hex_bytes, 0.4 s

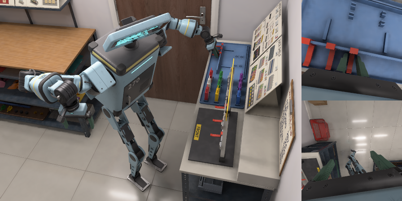R -420 1013 898, -1 100 0, -99 -1 10, 110. L 357 1422 1870, 43 89 -13, -29 0 -96, 26. Base. Camera 1448, -7 70 71, 100 10 0

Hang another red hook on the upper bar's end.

800800800800800800000804800805800800800FFF800800800
